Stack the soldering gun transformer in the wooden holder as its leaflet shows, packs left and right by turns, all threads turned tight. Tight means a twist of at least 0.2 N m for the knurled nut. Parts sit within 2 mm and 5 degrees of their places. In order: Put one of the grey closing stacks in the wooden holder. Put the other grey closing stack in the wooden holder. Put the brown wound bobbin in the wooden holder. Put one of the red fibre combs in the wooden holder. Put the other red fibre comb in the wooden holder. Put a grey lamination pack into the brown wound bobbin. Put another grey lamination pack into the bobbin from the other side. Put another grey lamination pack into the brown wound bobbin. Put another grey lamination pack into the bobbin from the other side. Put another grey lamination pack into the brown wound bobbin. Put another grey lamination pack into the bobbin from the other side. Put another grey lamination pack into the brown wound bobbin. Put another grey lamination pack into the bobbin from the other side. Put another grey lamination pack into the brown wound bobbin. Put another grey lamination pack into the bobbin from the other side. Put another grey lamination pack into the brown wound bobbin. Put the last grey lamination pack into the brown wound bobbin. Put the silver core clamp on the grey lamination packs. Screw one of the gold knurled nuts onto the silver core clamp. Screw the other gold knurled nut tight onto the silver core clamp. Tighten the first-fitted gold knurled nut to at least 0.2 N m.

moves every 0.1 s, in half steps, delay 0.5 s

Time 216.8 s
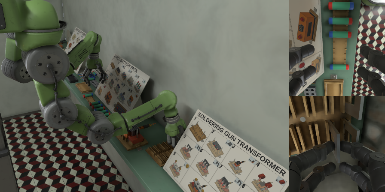C528 R552681476535594498581471550002t519491647i518510647m482510646r482491647e464634438 L435658587500600500414500448066t518541646i518459646m482459646r482541647e395622526

R498498499500500503500t500533478i500456465m500459465r500543463
R503494500491500516500r500542465
R506488502481500531500i500456465m500460468
R508482507477500538500
R505478507478500537500
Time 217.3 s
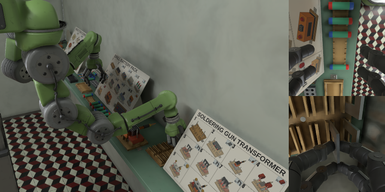C528 R552681476535594498581471550000t519493646i518507647m482506646r482496646e464634438 L435658587500600500414500448066t518541646i518459646m482459646r482541647e395622526

R496454505486500522500
R485430505
R464420511
R443424520
R425444528
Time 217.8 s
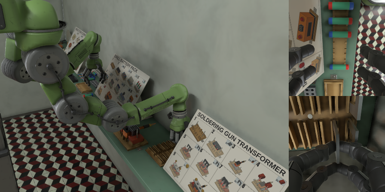C528 R553679477510598483585500553000t519494646i518507646m482505645r482496646e480621448 L435658587500600500414500448066t518541646i518459646m482459646r482541647e395622526

R413466536500500500500
R406484538
R403494538501500498500e443506498
R402498537
R402500537
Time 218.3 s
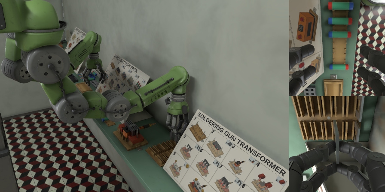C528 R542661481507598481585504553000t519494646i518507646m482505645r482496646e475616449 L434657587500600500414500448066t518541646i518459646m482459646r482541647e395622526

R402502537500500500500
R403500538501502498500
R403502538
R408506536501500498500
R423512528
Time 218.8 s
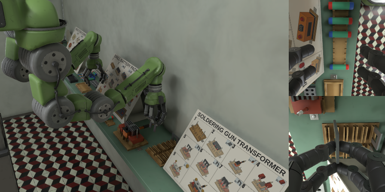C528 R516659492509598482585502553000t519494646i518507646m482505645r482496646e460618449 L435658587500600500414500448066t518541646i518459646m482459646r482541647e395622526

R445516518
R472512508502500501500
R492504501
hold
Re498462496
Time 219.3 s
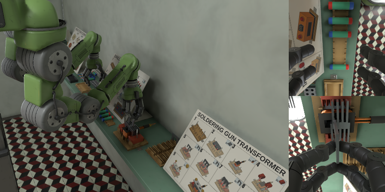C528 R492660502511598483585500553000t519494646i518507646m482505645r482496646e448620448 L435658587500600500414500448066t518541646i518459646m482459646r482541647e395622526

hold
hold
R497508497504498493500
R497518497510498485500e480530477
R497520497509498487500e483526477
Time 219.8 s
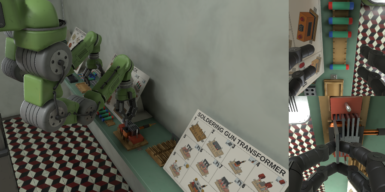C528 R488662503511598483585500553000t519494646i518507646m482505645r482496646e447622448 L435658587500600500414500448066t518541646i518459646m482459646r482541647e395622526

R500516497
R501514498503500497500
R503514500504500495500
R503514500
R501512498
R500512497501500498500
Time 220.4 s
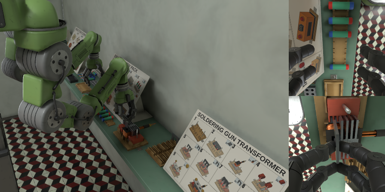C528 R488665503518598488584491554000t519494646i518507646m482505645r482496646e444627444 L435658587500600500414500448066t518541646i518459646m482459646r482541647e395622526

R500512497
R498508499499500502500
R498504499498500506500
R500502497498500506500
hold
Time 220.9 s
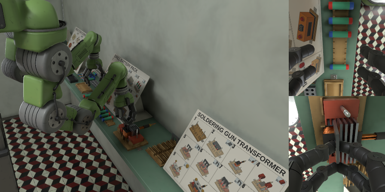C528 R489669503521597490584488553000t519494646i518507646m482505645r482496646e444630443 L435658587500600500414500448066t518541646i518459646m482459646r482541647e395622526

R498498499
hold
Rt500524486i500464476m500468478r500534476
Rt500508496i500486494m500488494r500513494
Rt500499500i500500501m500500501r500499500
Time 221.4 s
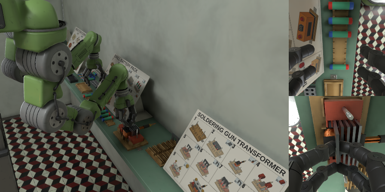C528 R489672503518598488584491554000t519494646i518507646m482505645r482496646e444630444 L435658587500600500414500448066t518541646i518459646m482459646r482541647e395622526

Ri500501500m500501500
Rt500499499i500502499m500501499r500499499
Rt500499499i500502499m500501499r500499499
R500498497t500497499i500503499m500503499r500497499
Ri500503500
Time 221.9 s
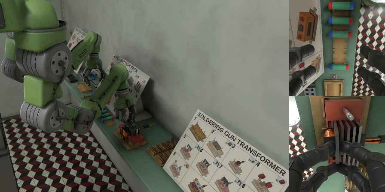C528 R489671503518598488584491554000t519493646i518507646m482506646r482495646e444630444 L435658587500600500414500448066t518541646i518459646m482459646r482541647e395622526

Rt500498501m500503501r500495501
Rt500499501m500503501
R500498497503500500500t500496501i500504500m500506501r500494501
R503494497514498502500t500494500i500505500m500507500r500494500
R505490494530494505500i500505500m500506500r500495500
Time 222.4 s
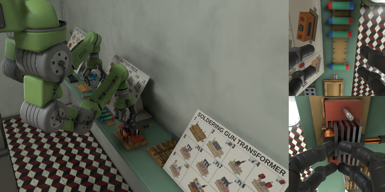C528 R489671503518598488584491554006t519489645i518511646m482509645r482492645e444630444 L435658587500600500414500448066t518541646i518459646m482459646r482541647e395622526

R508490491550490506500
R509494489563488507500
R508496491561490506500r500499500
R505498494551492505500
R501506498531494503500
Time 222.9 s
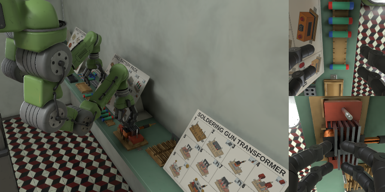C528 R489671504517598496583488554016t519484646i518516646m482516646r482484646e444633440 L435658587500600500414500448066t518541646i518459646m482459646r482541647e395622526

R499514502
R497510503503500500500
R496504505
hold
hold
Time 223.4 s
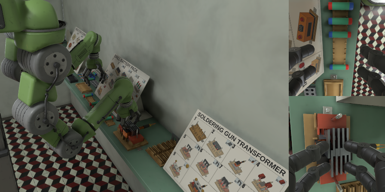C528 R491670503510589544580467550020t519482646i518518646m482518646r482482646e436642423 L435657587500600500414500448066t518541646i518459646m482459646r482541647e395622526

R500494497
R500488497
R500484497
R500484497
hold
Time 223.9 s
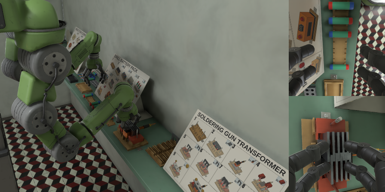C528 R491672504509588546580466549020t519482646i518518646m482518646r482482646e435642422 L435658587500600500414500448066t518541646i518459646m482459646r482541647e395622526

R498496499
hold
hold
R511482496498500499500t500502500i500498500m500499500r500502500
R528468495494502498500t500504500i500496500m500496500r500505500
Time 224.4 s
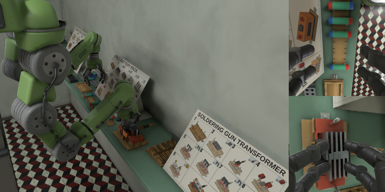C528 R491669504509588546580466549020t519482646i518518646m482518646r482482646e436642423 L435658587500600500414500448066t518541646i518459646m482459646r482541647e395622526

R555470495490504496500i500496500
R579478495486504495500t500503500i500497500r500503500
R592486492484506494500t500503499i500495498m500496499r500505498
R593492491484506494500t500509497i500487495m500488496r500513495
R591498489485506493500t500501500i500499500m500499500r500502500
R593498491484506491500t500504499i500494498m500494498r500507498
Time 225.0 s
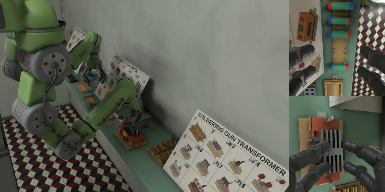C528 R495664504511589544580466550015t519485646i518516646m482516646r482485647e441640428 L435658587500600500414500448066t518541646i518459646m482459646r482541647e395622526

R590504491484506491500t500495502i500506503m500505503r500493503
R589512492484506491500m500504502
R580530493485506493500
R570546492488506492500
R544554496r500499500
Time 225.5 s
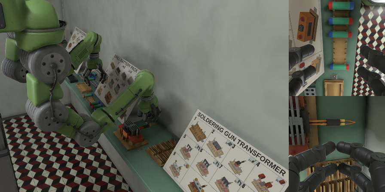C528 R521662502517594530581469550001t519491645i518508644m482509645r482493645e457634439 L435658587500600500414500448066t518541646i518459646m482459646r482541647e395622526

R518550497498500496500
R501530498500500497500
hold
R496500499
hold
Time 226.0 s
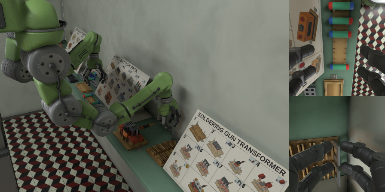C528 R543670500524596516582471550010t519487646i518513647m482513646r482487647e468630445 L435658587500600500414500448066t518541646i518459646m482459646r482541647e395622526

hold
hold
R503512500
R504526501
R503530500
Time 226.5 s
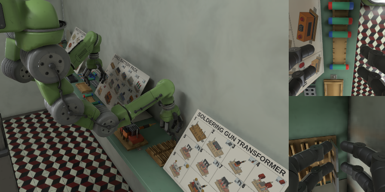C528 R544676500525596516581471550010t519487646i518513647m482513646r482487647e467631445 L435658587500600500414500448066t518541646i518459646m482459646r482541647e395622526

R500526500t500503500i500497500m500497500r500503500
R500512500t500505500i500495500m500495500r500505500
R500502500i500495500r500505500
R501498498t500505500i500495500m500495500r500505500
Rt500505500i500495500m500499500r500501500
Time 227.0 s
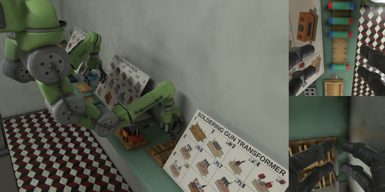C528 R545679500525596515581471550010t519487646i518513647m482513646r482487647e467631445 L435658587500600500414500448066t518541646i518459646m482459646r482541647e395622526

Rt500502499i500495498m500495498r500506498
Rt500512493i500481489m500480489r500520489
Rt500506496i500489494m500487494r500513494
Rt500501499i500498499m500495498r500505498
R498496499499500502500t500500499
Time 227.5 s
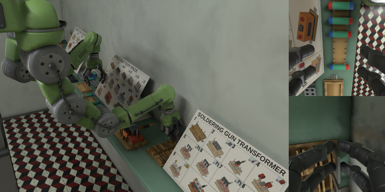C528 R545682501525596516581471550000t519493647i518507647m482509647r482491647e468631445 L435658587500600500414500448066t518541646i518459646m482459646r482541647e395622526

R500490500492500512500
R502480501486500522500m500495498
R503462500490500518500
R498444499495500509500
R489422498
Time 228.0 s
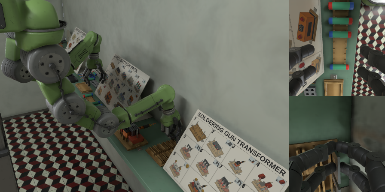C528 R545682501525596515581471550000t519493646i518506646m482508647r482492647e468631445 L435658587500600500414500448066t518541646i518459646m482459646r482541647e395622526

R477406499499500502500t500503500
R453410499
R431424501497500503500
R414450502496500505500
R402472502
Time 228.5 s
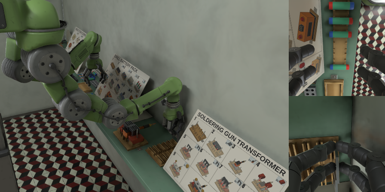C528 R545673501513599508584485552000t519492645i518506646m482508646r482492647e475623451 L435658587500600500414500448066t518541646i518459646m482459646r482541647e395622526

R395488502498500506500e441502483
R394496500498500506500
R394502500496500505500
R394508500496500505500
R395516502498500506500
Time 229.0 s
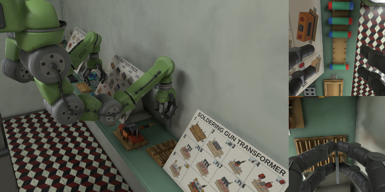C528 R529654501512599507584486552000t519493646i518506646m482508646r482492647e466622449 L435658587500600500414500448066t518541646i518459646m482459646r482541647e395622526

R404530501
R432542499497500503500
R462548498
R483532498
hold
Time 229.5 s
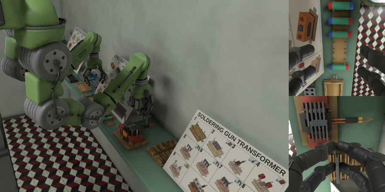C528 R500653502509599505585490552000t519493646i518506646m482508646r482492647e450624443 L435658587500600500414500448066t518541646i518459646m482459646r482541647e395622526

R500500497
hold
hold
hold
hold
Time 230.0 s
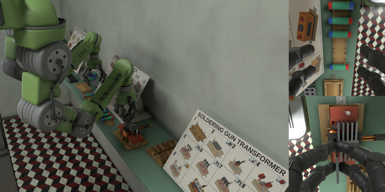C528 R488663502507600504585492552000t519493646i518506646m482508646r482492647e445630440 L435658587500600500414500448066t518541646i518459646m482459646r482541647e395622526

R498506499499500504500
R500514500498500506500
R503514500499500502500
R504510501503500497500
R503508500504500495500
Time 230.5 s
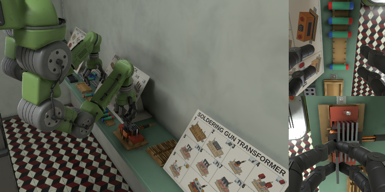C528 R488663502507600504585492552000t519493646i518506646m482508646r482492647e445630440 L435658587500600500414500448066t518541646i518459646m482459646r482541647e395622526

R501508498502500494500
R498512499
R498516499
R500516497
R500514497
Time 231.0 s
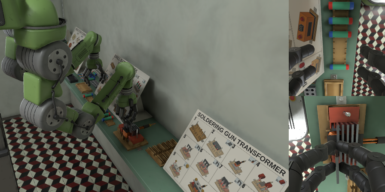C528 R489666503506600504585493552000t519493646i518506646m482508646r482492647e446632440 L435658587500600500414500448066t518541646i518459646m482459646r482541647e395622526

R500512497499500504500
R500512497496500507500
R500506497498500506500
hold
hold
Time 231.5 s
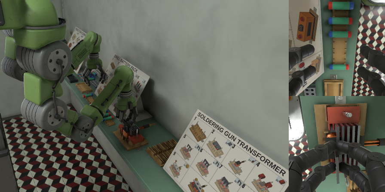C528 R489670503508600504585491552000t519493646i518506646m482508646r482492647e445635439 L435658587500600500414500448066t518541646i518459646m482459646r482541647e395622526

hold
Rt500502499
Rt500500499i500499499m500498499r500503498
R500500497t500496500i500504500m500502500r500498499
Rt500494500i500507500m500505500r500496500
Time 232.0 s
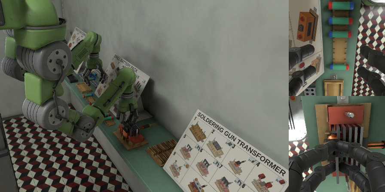C528 R489672503504600503585496553000t519493646i518506646m482508646r482492647e446634440 L435658587500600500414500448066t518541646i518459646m482459646r482541647e395622526

Rr500495500
hold
R500494497r500498500e505508507
R504472495498500499500
R517452493500500497500
R547450483498500493500
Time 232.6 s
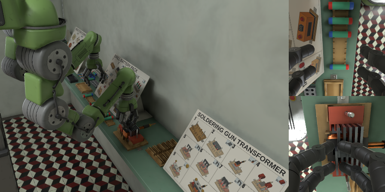C528 R489672503504600503585495553008t519488646i518511646m482512646r482488646e446634440 L435658587500600500414500448066t518541646i518459646m482459646r482541647e395622526

R576460471496502489500
R594474465496502486500
R600488465498502485500
R601496463496502483500
R599500462496502483500
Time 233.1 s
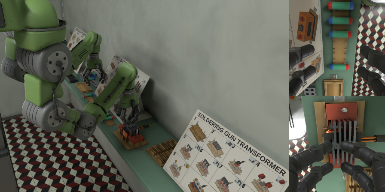C528 R494664501506600502585494553010t519487646i518513646m482513646r482486646e448632442 L435658587500600500414500448066t518541646i518459646m482459646r482541647e395622526

R598500463496502483500
R598500463496502483500
R600502465497502482500
R598510466499502483500
R593526467498502485500
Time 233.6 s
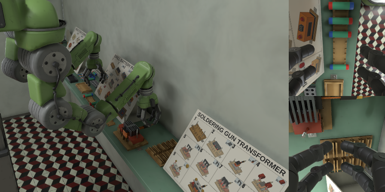C528 R521661492519598498584484551010t519487646i518513646m482513646r482486646e458630444 L435658587500600500414500448066t518541646i518459646m482459646r482541647e395622526

R583544469498500485500
R554556481499500489500
R525556490
R505536497501500496500
hold
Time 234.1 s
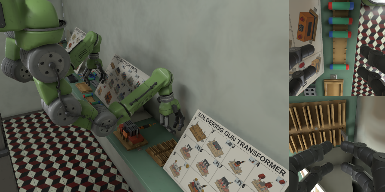C528 R548664483532595495583475550010t519487646i518513646m482513646r482486646e468630444 L435658587500600500414500448066t518541646i518459646m482459646r482541647e395622526

hold
hold
hold
hold
R498500499
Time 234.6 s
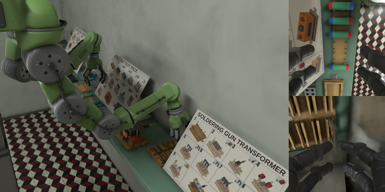C528 R556675480537593494581471550010t519487646i518513646m482513646r482486646e469632443 L435658587500600500414500448066t518541646i518459646m482459646r482541647e395622526

hold
R498500499
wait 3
R504512495
R508526494
R508528494
R504524495t500502500i500498500m500498500r500502500
R500514497t500504500i500496500m500495500r500505500
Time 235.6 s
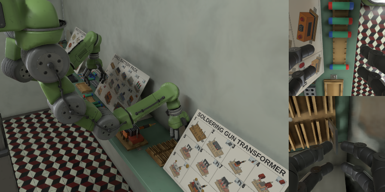C528 R556675480537593494581470550010t519487646i518513646m482513646r482486646e469632443 L435658587500600500414500448066t518541646i518459646m482459646r482541647e395622526

hold
R498498499t500504500i500496500m500495500r500505500
Rt500504500i500496500m500495500r500505500
Rt500499500i500501500m500495500r500505500
Rt500511494i500483491m500484491r500516491
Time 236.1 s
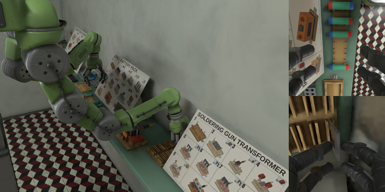C528 R558681480537593494581471550008t519488646i518512646m482512646r482487646e469633442 L435658587500600500414500448066t518541646i518459646m482459646r482541647e395622526

Rt500523486i500467478m500468478r500532478
Rt500531479i500458467m500459465r500541465
Ri500459469m500460467r500540467
Rt500529481
R501496498r500539468
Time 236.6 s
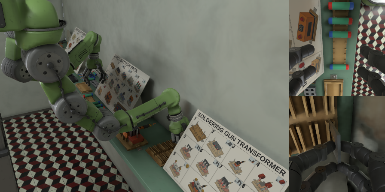C528 R558681480537593494581470550003t519491646i518510647m482506647r482493647e469633442 L435658587500600500414500448066t518541646i518459646m482459646r482541647e395622526

hold
hold
hold
R502490501491500513500
R505480504484500528500
R503468505486500525500
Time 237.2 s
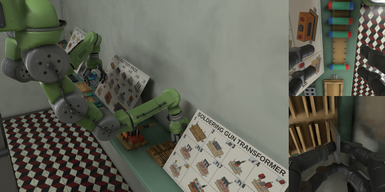C528 R558681479537593494581471550000t519494645i518507645m482504645r482495645e469633442 L435658587500600500414500448066t518541646i518459646m482459646r482541647e395622526

R496458505491500516500
R483436507t500526482i500458466
R467418508
R443426514499500502500
R423444521
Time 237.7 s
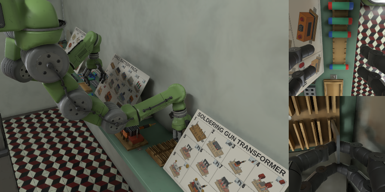C528 R558678480524596486584487552000t519495644i518508646m482504645r482495645e478625448 L435658587500600500414500448066t518541646i518459646m482459646r482541647e395622526

R411468526
R403484529497502503500
R400494530
R400498530499500504500
R398502528
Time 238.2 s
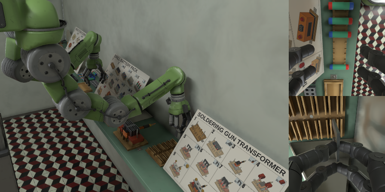C528 R547661484521596484584490553000t519495644i518508646m482504645r482495645e474623450 L435657587500600500414500448066t518541646i518459646m482459646r482541647e395622526

R400500527497500503500t500525483i500457465
R400500527
R398502528
R398504528499500504500
R404506525
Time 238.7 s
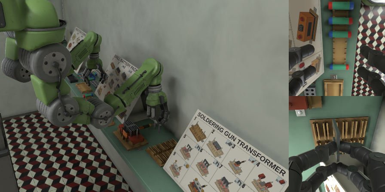C528 R521659492520597483585492553000t519495644i518508646m482504645r482495645e460625449 L435658587500600500414500448066t518541646i518459646m482459646r482541647e395622526

R422512520
R443516514
R471512506
R492504501e495466496
R498500499500500503500
